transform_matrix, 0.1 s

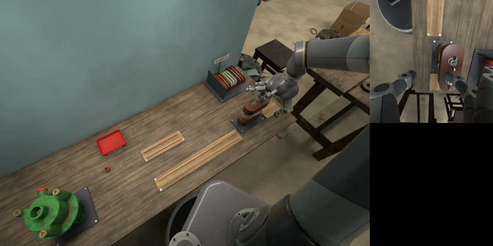R 590 75 202, 0 0 -100, 49 87 0, 67, tips 0 -49 176, 30 122 160, 0 42 178, -30 123 158. Base. Head 29 60. Camera -3 189 846, 44 24 -87, 49 -87 0
matrix: -0.873 0.488 0.000 0.590 0.488 0.873 0.003 0.075 0.001 0.002 -1.000 0.202; gripper: 0.067; thumb: 0.000 -0.049 0.176; index: 0.030 0.122 0.160; middle: 0.000 0.042 0.178; ring: -0.030 0.123 0.158
base: 0.000 0.000 0.000
head: 0.507 1.049

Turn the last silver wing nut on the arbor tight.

matrix: -0.876 0.482 -0.002 0.599 0.482 0.876 0.000 0.086 0.002 -0.001 -1.000 0.201; gripper: 0.073; index: 0.030 0.126 0.156; middle: 0.000 0.048 0.178; ring: -0.030 0.125 0.157
